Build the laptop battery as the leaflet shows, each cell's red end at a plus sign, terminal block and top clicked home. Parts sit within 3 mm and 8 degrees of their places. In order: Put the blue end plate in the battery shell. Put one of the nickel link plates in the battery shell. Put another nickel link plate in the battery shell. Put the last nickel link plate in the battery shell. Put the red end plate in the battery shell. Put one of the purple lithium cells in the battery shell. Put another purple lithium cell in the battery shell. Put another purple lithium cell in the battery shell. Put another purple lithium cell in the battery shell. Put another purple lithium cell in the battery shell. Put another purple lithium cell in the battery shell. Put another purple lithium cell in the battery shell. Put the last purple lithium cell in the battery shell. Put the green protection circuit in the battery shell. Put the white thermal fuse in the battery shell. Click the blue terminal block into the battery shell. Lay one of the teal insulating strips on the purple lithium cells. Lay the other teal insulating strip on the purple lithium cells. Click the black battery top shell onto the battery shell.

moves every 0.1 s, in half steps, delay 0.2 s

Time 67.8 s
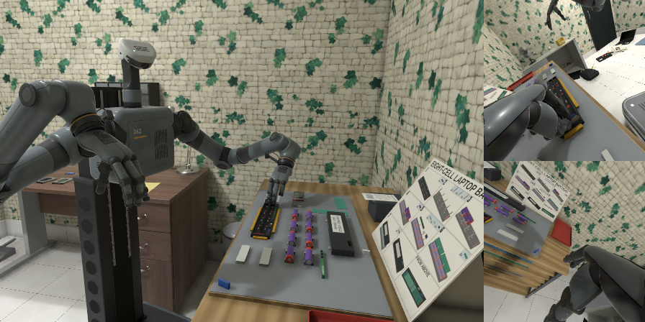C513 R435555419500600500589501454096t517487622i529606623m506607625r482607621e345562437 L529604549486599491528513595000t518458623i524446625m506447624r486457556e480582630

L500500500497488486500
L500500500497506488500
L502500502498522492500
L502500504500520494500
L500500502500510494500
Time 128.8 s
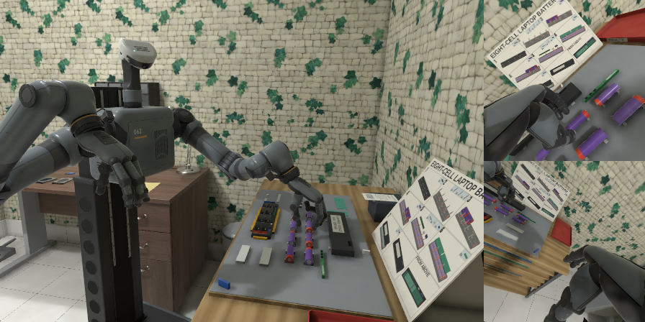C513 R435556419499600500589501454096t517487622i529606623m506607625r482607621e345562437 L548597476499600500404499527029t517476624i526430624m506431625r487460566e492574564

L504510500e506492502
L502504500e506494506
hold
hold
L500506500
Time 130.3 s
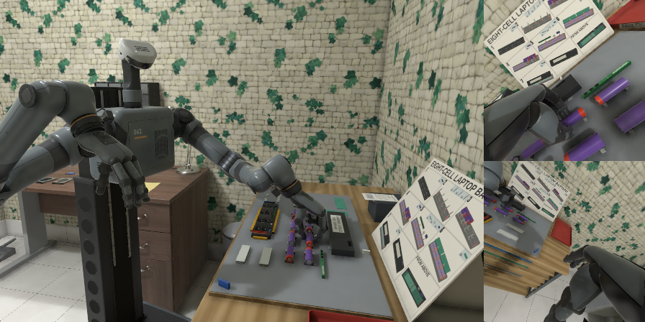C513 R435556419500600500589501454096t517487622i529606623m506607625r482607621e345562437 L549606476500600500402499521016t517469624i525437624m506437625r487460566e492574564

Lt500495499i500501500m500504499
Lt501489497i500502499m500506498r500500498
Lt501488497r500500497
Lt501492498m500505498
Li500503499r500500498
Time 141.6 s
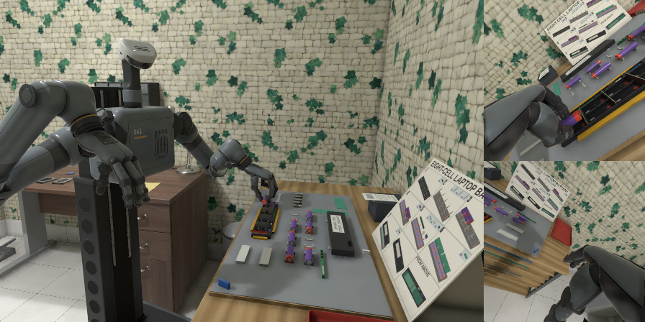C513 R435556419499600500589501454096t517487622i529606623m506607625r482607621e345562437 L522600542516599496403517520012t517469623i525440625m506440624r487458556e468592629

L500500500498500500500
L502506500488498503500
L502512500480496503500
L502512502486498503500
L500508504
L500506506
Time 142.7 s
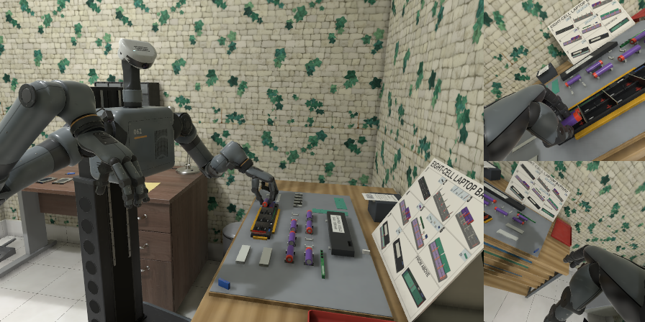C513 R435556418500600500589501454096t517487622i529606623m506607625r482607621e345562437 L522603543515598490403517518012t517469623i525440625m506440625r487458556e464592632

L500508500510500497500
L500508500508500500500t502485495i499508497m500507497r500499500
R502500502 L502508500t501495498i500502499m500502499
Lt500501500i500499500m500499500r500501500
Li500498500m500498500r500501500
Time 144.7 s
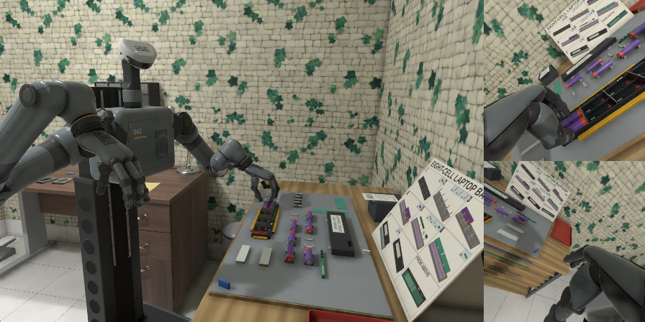C513 R435556419499600500589501454096t517487622i529606623m506607625r482607621e345562437 L522599542517599498403517519027t517475623i525432625m506431624r487460567e469592628

R500500498 L532476456500500504500
L547478439500500508500
L558482425501500510500
R500500500 L565488412501502510500e561474411
L571496406501502510500e555466409
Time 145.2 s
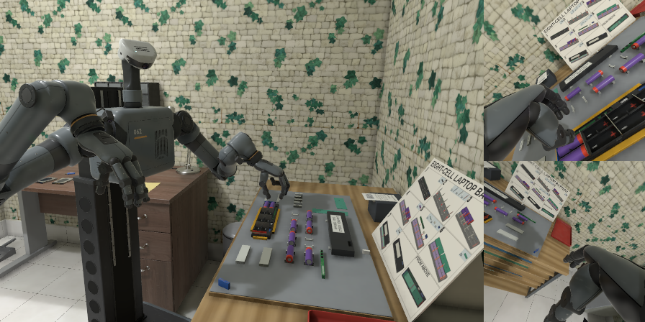C513 R435555419500600500589501454096t517487622i529606623m506607625r482607621e345562437 L532593528511599499402511519029t516476623i526431625m506430625r487460567e482590611

L571502408501502510500e545466409
L565510414500502508500e534466418
L554516429500500506500
L543520444498500504500
L528526464498500502500
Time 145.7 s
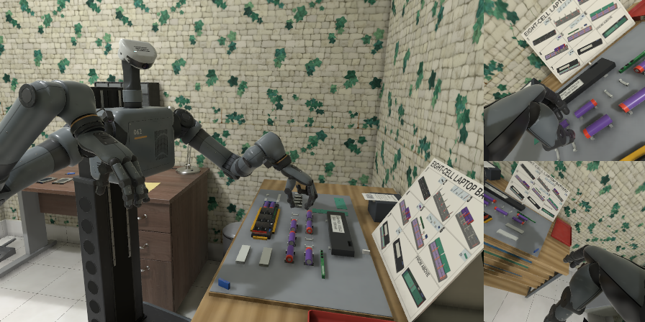C513 R435555418499600500589501454096t517487622i529606623m506607625r482607621e345562437 L550595504501600501402501521029t517476623i526431625m506430625r487460567e494580587

L517528481
L508518494
L502508500
hold
L500500500500500500500
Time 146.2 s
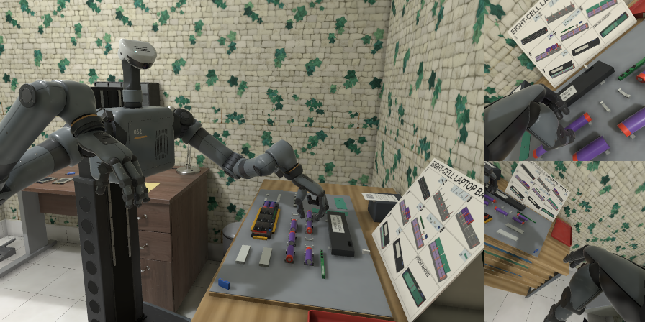C513 R435556419499600500589501454096t517487622i529606623m506607625r482607621e345562437 L554600499500600501402499521029t517476623i526431625m506430625r487460567e494579582

hold
hold
L500506502
L500512502500502500500
L500520500
L500524500t500497500i500503500m500503500
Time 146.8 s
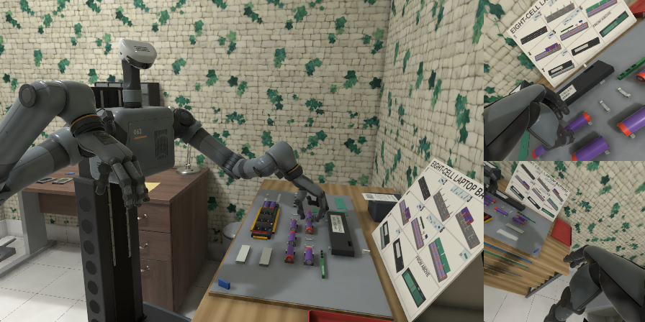C513 R435556419499600500589501454096t517487622i529606623m506607625r482607621e345562437 L554602499500600501402499522029t517476623i526431625m506430625r487460567e493580583

L500524500t500494500i500505500m500505500
L500518500m500505500
L498510500t500496500i500505500m500505500
L498504500t500496500i500505500m500505500
L500502500i500505500m500505500
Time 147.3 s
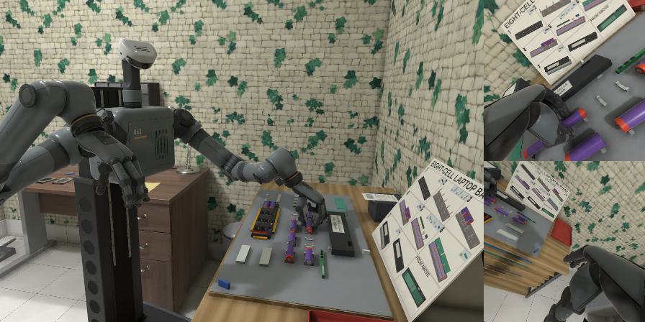C513 R435556419499600500589501454096t517487622i529606623m506607625r482607621e345562437 L554606499499600501402499522018t517471623i525436625m506436625r487460567e492581583

Lt500496500m500500499
Lt501494498i500503498m500503498r500500499
Lr500500498
Lt501492498i500505499m500506499r500500497
Lr500500497
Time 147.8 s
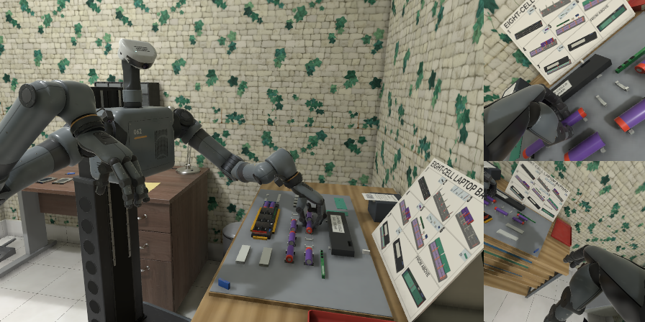C513 R435556419499600500589501454096t517487622i529606623m506607625r482607621e345562437 L554607499500600501402499522014t517469623i525438624m506437624r487460566e492582583

L498498500r500500497
L498492500t501492498r500499498
L498480502
L496464504t501490497i500506498m500506498r500499499
L489454511t501488497i499507498m500506498r500500499
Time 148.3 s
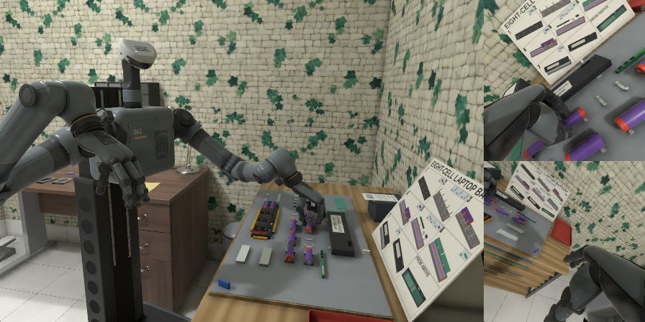C513 R435556419499600500589501454096t517487622i529606623m506607625r482607621e345562437 L554605499499600501402499522013t517469624i525439625m506438625r487459562e493581583

L469456528
L451466549t502486496i499508497m500507497r500500498e495514546
L436478566
L426488574t502484495i499509497
L426498572500498502500t502483494m500507497r500499499
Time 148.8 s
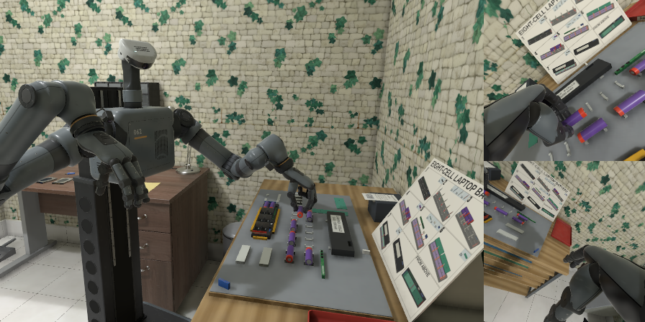C513 R435556419499600501589501454096t517487622i529606623m506607625r482607621e345562437 L544595509500600500402500522013t517469624i525439625m506439625r487459560e491584592

L431506564t502482494i499509497m500508497r500499499
L443512553t502481494i499510497r500499498
L456518542
L471522528t502479493i499511496m500510496
L485522515e487504525
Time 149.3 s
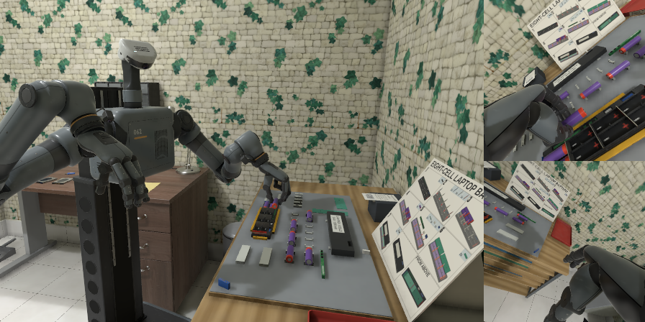C513 R435555419499600501589501454096t517487622i529606623m506607625r482607621e345562437 L527596525500600500402500521012t516468623i525439625m506439625r487458558e482592607

L492516506
L498508502
L500502500
hold
hold
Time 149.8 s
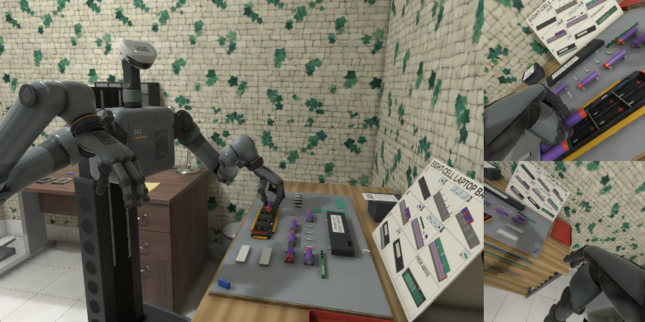C513 R435556419499600500589501454096t517487622i529606623m506607625r482607621e345562437 L525600527499600500402499521012t516468623i525440625m506439625r486458558e480592610

L502506500488498503500
L502514500476496505500
L502514502482498503500
L500510502
L502506506
L503504510
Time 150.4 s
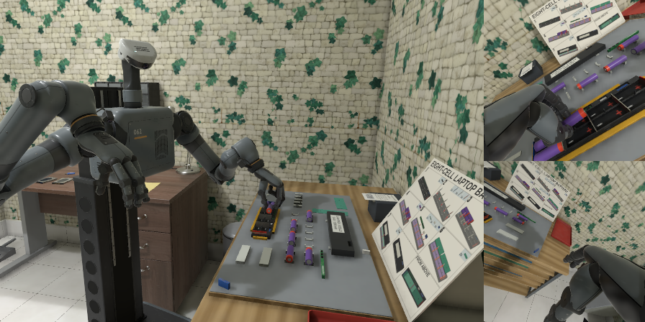C513 R435555419499600500589501454096t517487622i529606623m506607625r482607621e345562437 L525602527497599489402499519012t516468623i525440625m506439625r486458558e475595614

L500502506506500500500
L500504502512500497500
L500508500512500497500
L500508498512500497500
L500508500510500497500
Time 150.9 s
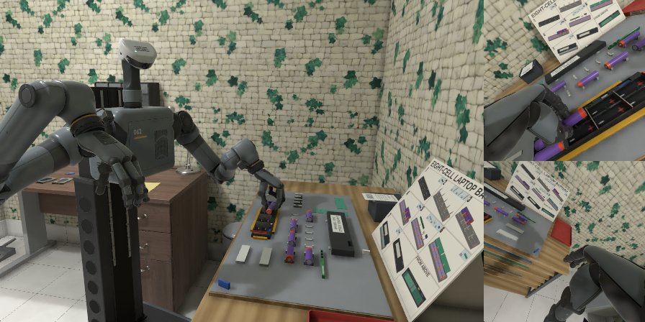C513 R435556418500600500589501454096t517487622i529606623m506607625r482607621e345562437 L525603528498600494402499520012t516468623i525440625m506439625r486458558e476594613

L500510500508500500500t502484495i499508497m500507497r500500499
L500508500t501494499i500503499m500502499
R502500502 Lt500501500i500499500m500499500r500500501
Li500499500m500498501r500500501
L500504502t500501499i500498500m500497501
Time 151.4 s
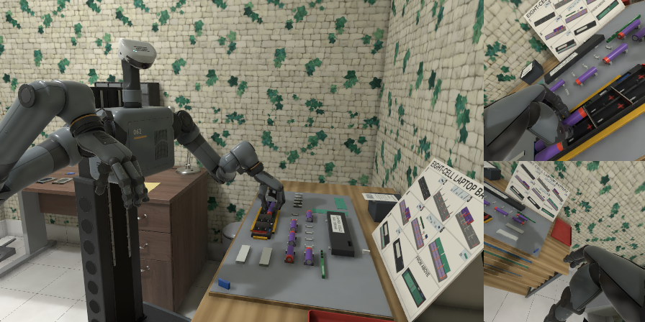C513 R435556419500600501589501454096t517487622i529606623m506607625r482607621e345562437 L525605527500600501402500519014t517470624i525439625m506439624r486458557e478593611

R500500500 L500498500t500501499i500497500m500496501
L500492500t500503499i500496500m500494501
L500482500500500500500t500503500i500496500m500494500r500501501
L500478500m500497500r500501504
L500484500t500500501r500502506
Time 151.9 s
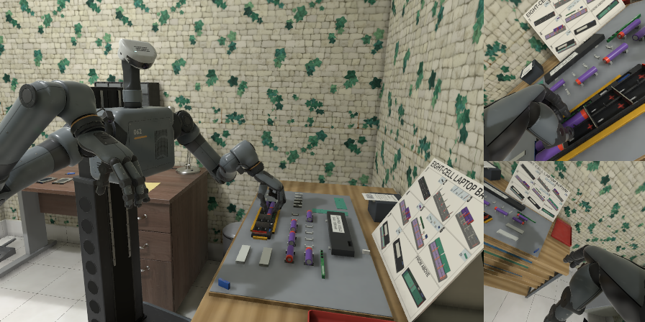C513 R435556419499600500589501454096t517487622i529606623m506607625r482607621e345562437 L525603528499600501402499519022t516473623i525435625m506434625r487458558e479593611

L500492500m500501500r500501506
Lr500501505
hold
hold
L504492498t500503500i500497500m500497500r500500501
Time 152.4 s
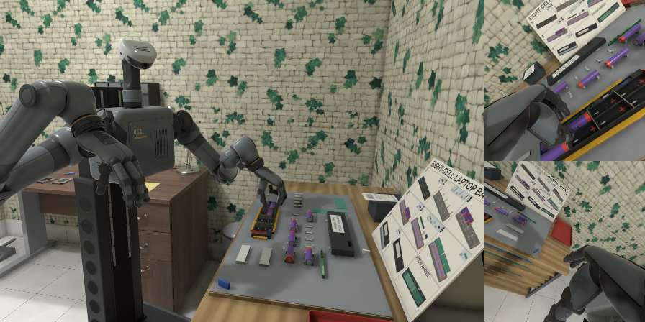C513 R435556419499600500589501454096t517487622i529606623m506607625r482607621e345562437 L525601528499600501402499519023t516473624i525434625m506434624r487460565e479593610

L510482497
L526478497
L544480494
L564482490500502500500
L578488490e531472484
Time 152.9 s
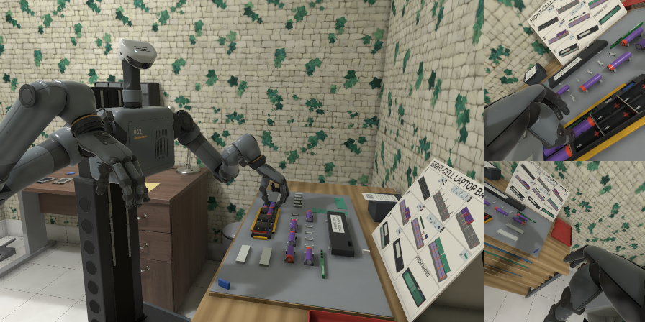C513 R435556419500600500589501454096t517487622i529606623m506607625r482607621e345562437 L530597527499600501402499519028t516476624i526431625m506431624r487460567e483590607

L586494489e531470484
L585500487498502498500
L575508488
L562514491
L540518496
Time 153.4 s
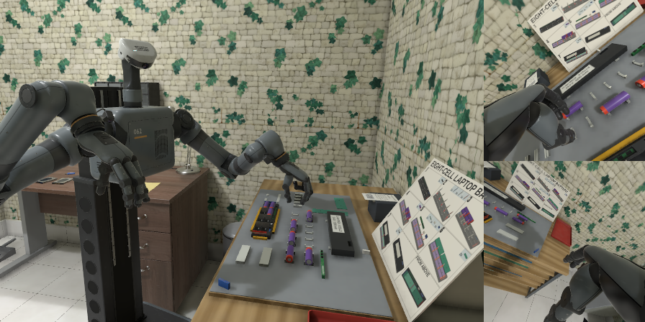C513 R435556419500600500589501454096t517487622i529606623m506607625r482607621e345562437 L553596523499600501402499521029t516476624i526431625m506431625r487460567e491583601

L522520499
L510516499
hold
L500502500
hold
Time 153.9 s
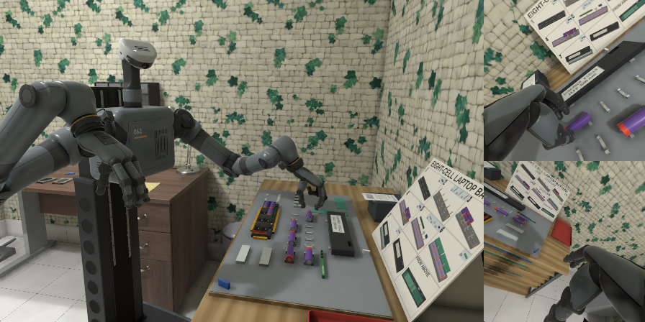C513 R435556419499600500589501454096t517487622i529606623m506607625r482607621e345562437 L559600522499600500402499521029t516476624i526431625m506431625r487460567e491583600

hold
hold
L498504500
L498512500
L498520500
L500524500t500495500i500503500m500503500
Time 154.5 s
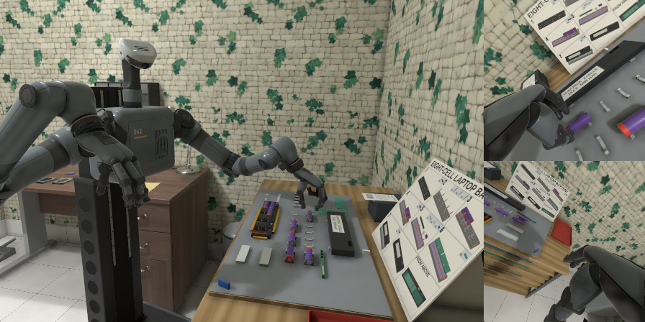C513 R435556419499600500589501454096t517487622i529606623m506607625r482607621e345562437 L559601522500600500402500521029t516476624i526431625m506431625r487460567e491583600

L500522500t500493500i500505500m500505500
L500518500t500493500
L500512500t500494500i500505500m500505500
Lt500494500i500505500m500505500
Lt500497500i500505500m500505500
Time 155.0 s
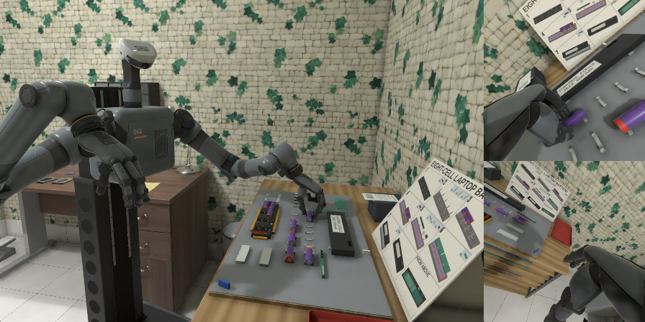C513 R435556419499600500589501454096t517487622i529606623m506607625r482607621e345562437 L559606522500600500402500521017t516469624i525436625m506436625r487460567e489585601

Lt501495498i500502499m500502499
Lt502487496i500505498m500505497r500500498
Lt503479493i499509497m500509496r500500497
Lt502478492i499511497m500510496
Lm500510496r500500497
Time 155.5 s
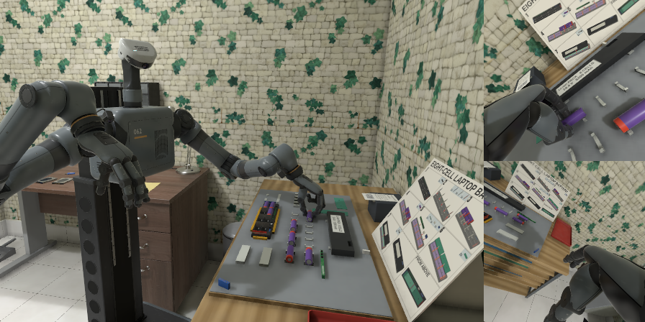C513 R435556419499600500589501454096t517487622i529606623m506607625r482607621e345562437 L559606522500600500402500521013t517467624i525437625m506437624r487460566e489585601

Li499511496r500500497
L500492500m500511496
L500478500500502502500r500500497
L498464500500508500500
R498498500 L494460500500514500500
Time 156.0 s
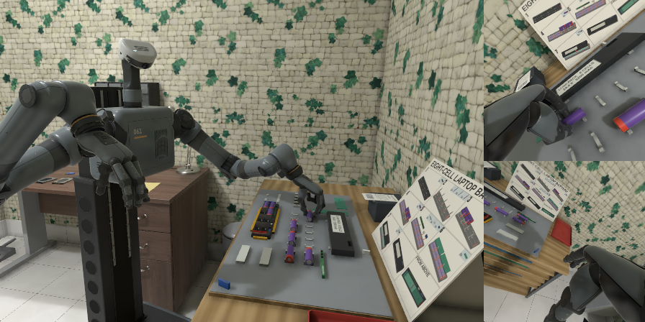C513 R435556419499600500589501454096t517487622i529606623m506607625r482607621e345562437 L559604522499600500402499522012t516466624i525438625m506437625r487460561e490584600

L486468501500528502500r500499497
L480476501500544502500
L474484501500558504500
L470488502502566504500e506482538
L470490502502570504500t503479493r500498499
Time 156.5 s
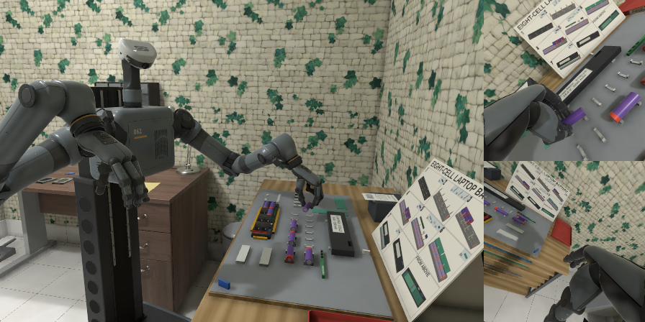C513 R435555419499600501589501454096t517487622i529606623m506607625r482607621e345562437 L554597522498600501415498553012t516466624i525438625m506437625r487459557e491582606

R500500500 L468490500502572504500
L466492498502574502500
L466494500502574502500
L468496500504574504500
L468496500504574502500
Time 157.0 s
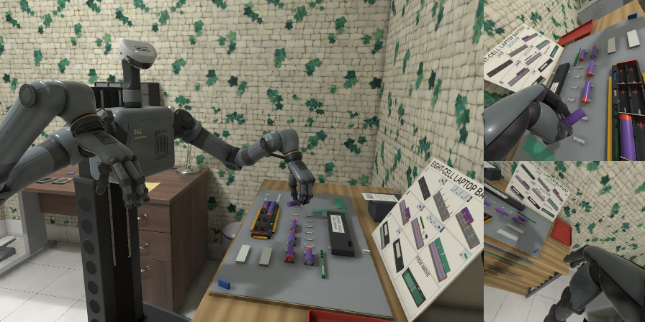C513 R435556419500600500589501454096t517487622i529606623m506607625r482607621e345562437 L545595522498600506468494595012t516466624i525438624m506438625r486457556e494576612

L466496500504574502500
L466498500504572502500
L466498500504574500500
L466500500504574500500
L466502500504574500500
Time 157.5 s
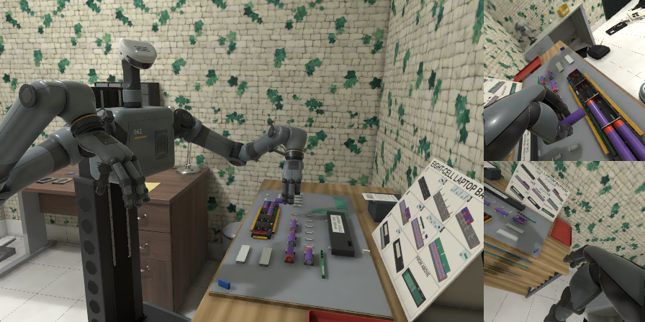C513 R435556419499600500589501454096t517487622i529606623m506607625r482607621e345562437 L537594522503600509530491595012t516466624i525438624m506438625r486457556e498571608

L466502500504574498500
L464502500504572498500e521462483
L466502500504572498500e528438494
L468504502502572496500e526432497
L468506504502568496500e520440495
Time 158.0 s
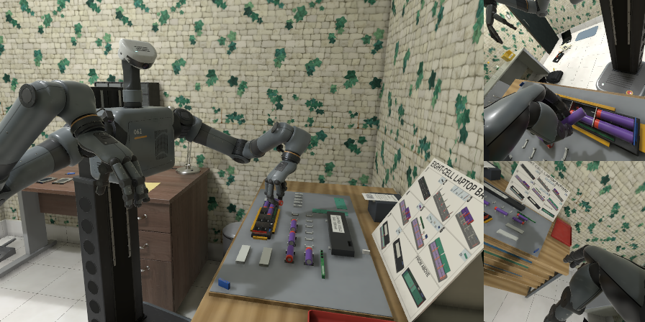C513 R435556419499600500589501454096t517487622i529606623m506607625r482607621e345562437 L528595522511599506584487552012t516466624i525438624m506438625r486457556e503562602

L470506504502562498500e516448491
L474508501502556498500e511458489
L478510501500546498500e507474488
L484510501500536498500e504486492
L488512501500526500500e504488492
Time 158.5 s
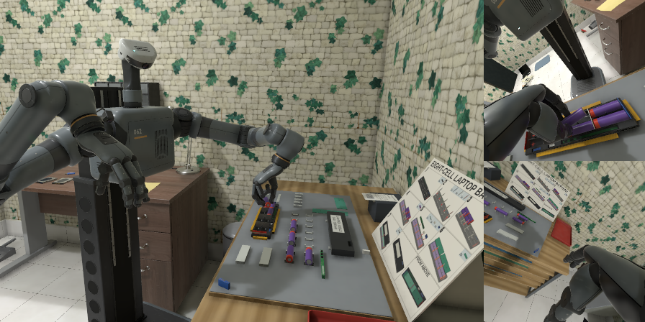C513 R435556419499600500589501454096t517487622i529606623m506607625r482607621e345562437 L520597523516599498598484491012t516466624i525438624m506438625r486457556e507549600

L492516500500516500500e502490498
L498510500e502492498
L500504500e500498500
hold
hold
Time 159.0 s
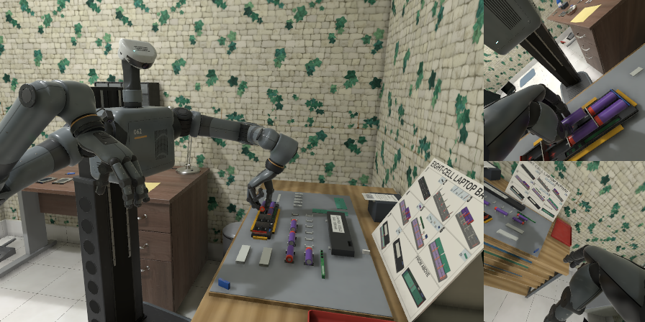C513 R435556419499600500589501454096t517487622i529606623m506607625r482607621e345562437 L518600523516599496596483478012t516466624i525438624m506438625r486457556e508547599

Lt504479492
hold
L500502502498500500500
L500504504488498503500
L500508504478498505500
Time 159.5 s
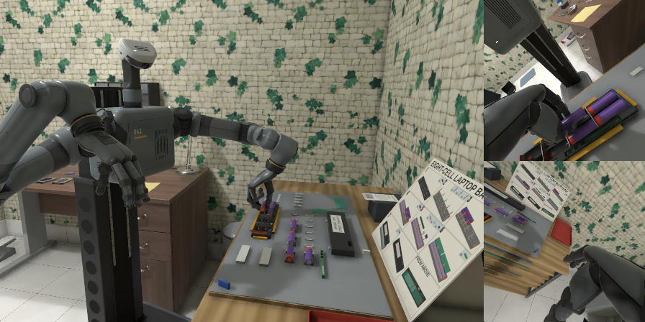C513 R435556418499600501589501454096t517487622i529606623m506607625r482607621e345562437 L518600523516599494596483479012t517466624i525438624m506438625r486457556e507547599

L500510504482498503500
L500510504
L500506506
L502504508
L502504506506500500500
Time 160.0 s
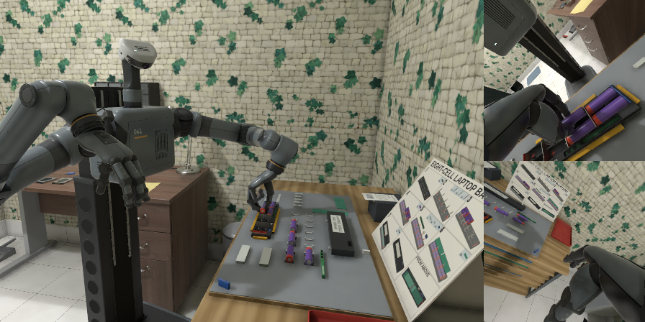C513 R435556419499600500589501454096t517487622i529606623m506607625r482607621e345562437 L518602524514598485597483482012t517466624i525438624m506438625r486457556e506550605

L500506502512500497500
L500508500514500497500
L500508500512500497500
R502500502 L500508500510500497500
L500510500508500500500t502485495i499508498m500508497
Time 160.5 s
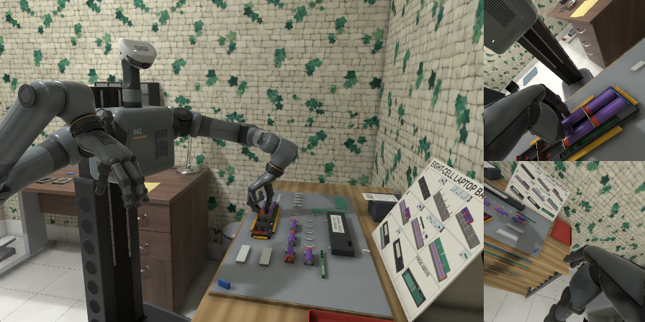C513 R435556418500600501589501454096t517487622i529606623m506607625r482607621e345562437 L518604524516598494596483480012t516466624i525438624m506438625r486457556e507549602

L502510500t501495499i500503499m500503499
L502510500t500501500i500499500m500499500
Lt500502500i500499500
R502500500 L504506500t500503500i500499499m500499499
L504500500t500504500i500499499m500499499
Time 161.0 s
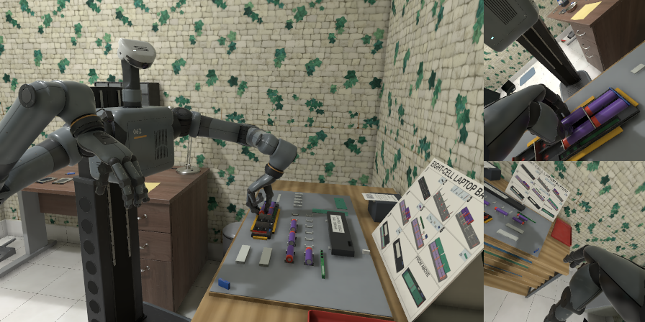C513 R435556419500600500589501454096t517487622i529606623m506607625r482607621e345562437 L517604524517599496596483479014t516466623i525435625m506435625r486457556e507550600

L504492500t500506500i500497499m500497499
L502484500t500507501i500497500m500497500
L500480500t500506500i500499500m500499500r500501502
R498498500 L498484502t500502500m500501500r500502506
L500492500r500503506
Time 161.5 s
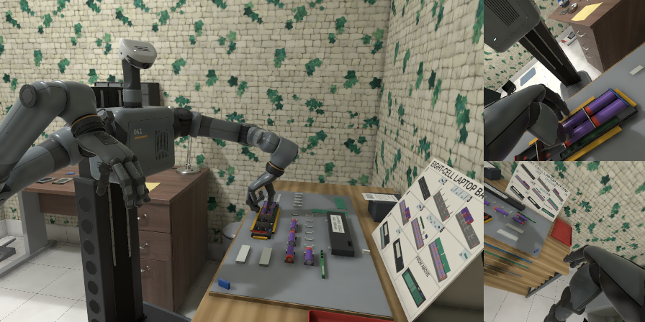C513 R435556419499600500589501454096t517487622i529606623m506607625r482607621e345562437 L518601524516599496596483480024t516473624i525432624m506432625r486457557e507548600

L500496500r500502507
Lr500501505
L500500500
Lr500500502
hold
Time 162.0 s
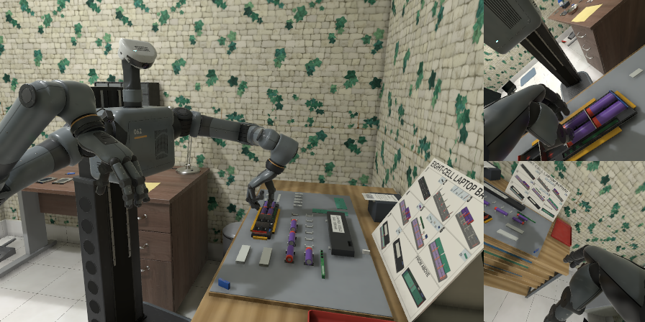C513 R435555419499600500589501454096t517487622i529606623m506607625r482607621e345562437 L518600524516599496596484480023t516473623i525433624m506433624r487460566e507548600

hold
L500492496500494500500t500503500i500497500m500497500
L502484492500488500500
L503482484500480500500
L505484476500468502500
L506486468500456504500
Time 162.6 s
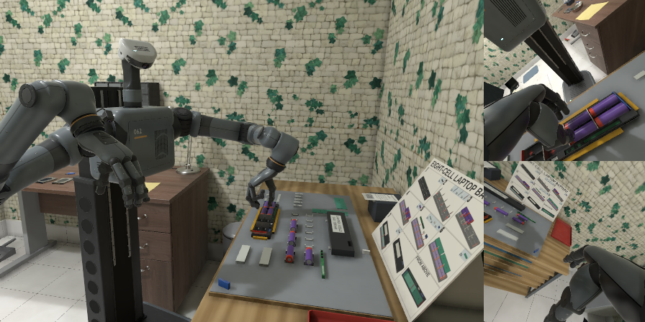C513 R435555419499600500589501454096t517487622i529606623m506607625r482607621e345562437 L518597522516599498598483488029t516476623i526430624m506431624r487460566e508547599

L508486460500448504500e503490486
L509488453498442502500
L511490449498436502500
L511492449498432502500
L511492449496432502500
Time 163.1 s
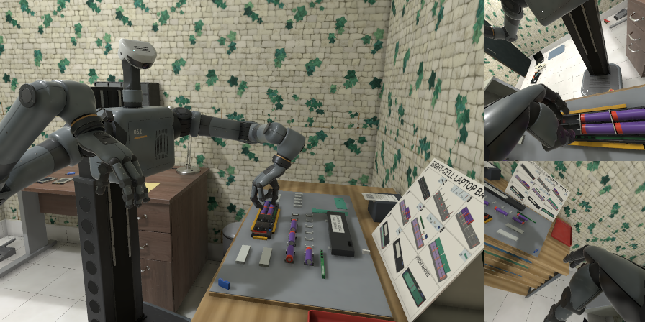C513 R435555419499600500589501454096t517487622i529606623m506607625r482607621e345562437 L521594509512599507589486544029t516476623i526430624m506430624r487460566e508546595

L511494449496434502500
L511496449496434502500
L511498449496432500500e500498502
L511498449494432500500e500496504
L511498449494432500500e500498500
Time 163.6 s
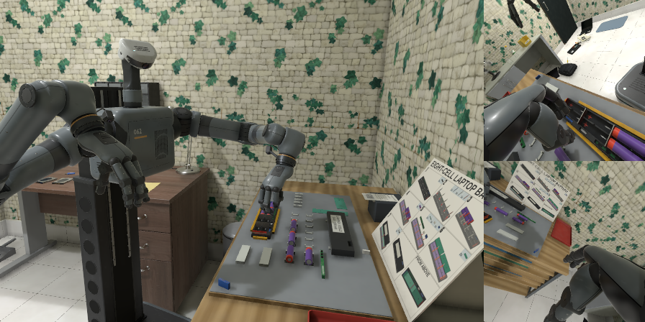C513 R435555419499600500589501454096t517487622i529606623m506607625r482607621e345562437 L524593495504599511544489589029t516476623i526430624m506430624r487460566e508547594

L509500449494434500500e500500494
L509500449494434498500
L509502449496432498500
L509504449496432498500
L509504449496434496500
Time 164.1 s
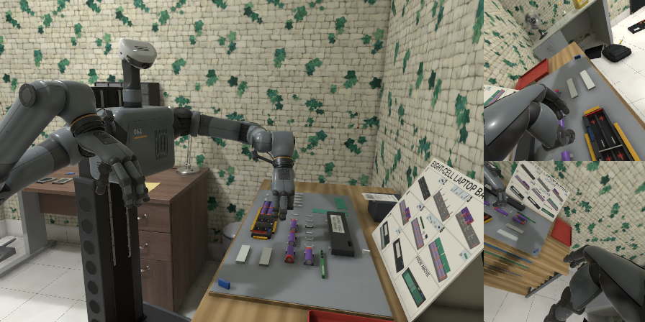C513 R435555419499600500589501454096t517487622i529606623m506607625r482607621e345562437 L526593482498600508488492599029t516476623i526430624m506430624r487460566e508546590

L509504451496432496500
L509506451496432496500
L509506449496432494500
L509508449498434494500
L507510454498438494500e478498419
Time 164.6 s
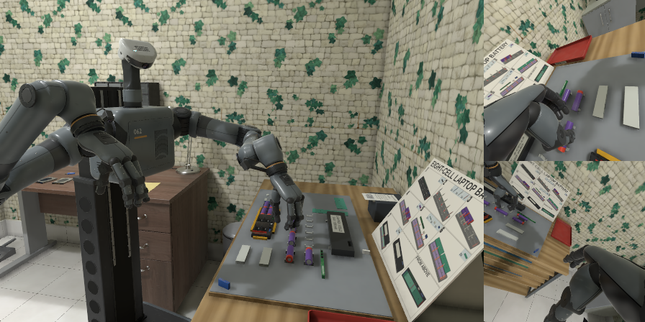C513 R435555419499600500589501454096t517487622i529606623m506607625r482607621e345562437 L529594468496600503431495572029t516476623i526430624m506430624r487460566e506550576

L508512458498442494500
L506512464500450496500
L504516470500460496500
L503518480500472496500
L501518490500484498500
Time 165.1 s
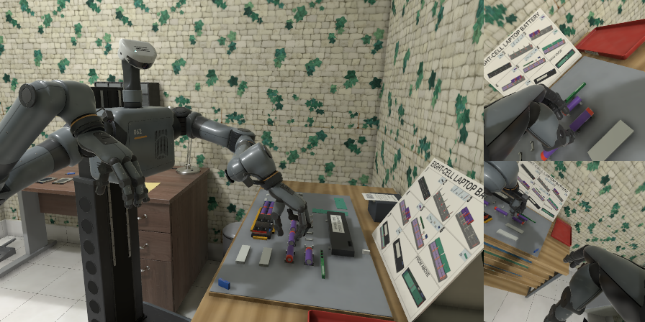C513 R435555418499600500589501454096t517487622i529606623m506607625r482607621e345562437 L531597457499600501404498529029t516476623i526430624m506430624r487460566e498550555

L502512496500492498500
L502506500
L500502500500500500500
hold
hold
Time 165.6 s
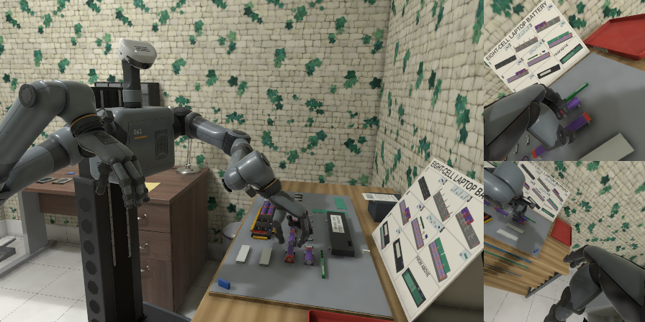C513 R435555419499600500589501454096t517487622i529606623m506607625r482607621e345562437 L531600455499600501402499521029t516476623i526430624m506430624r487460566e495551551

L500506502
L500512502
L500518502500498500500
L500524500t500497500i500501500m500502500
L500524500t500495500i500503500m500505500
L500518500
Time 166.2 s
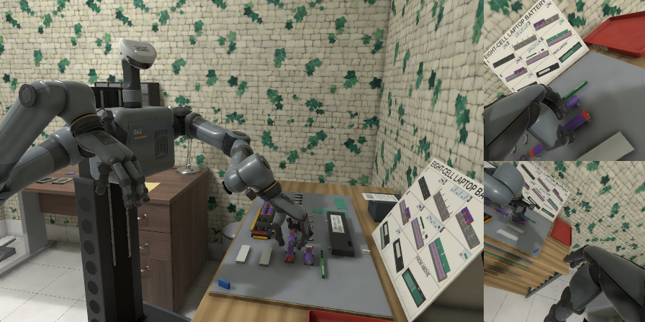C513 R435555419499600500589501454096t517487622i529606623m506607625r482607621e345562437 L531603456499600501402499520029t516476623i526430624m506430624r487460566e494553551

L500510502t500496500i500503500m500505500
L500504502t500497500i500503500m500505500
L500502500t500497500m500499500
Lt500497500i500503500m500499500
Lt500496501i500503501
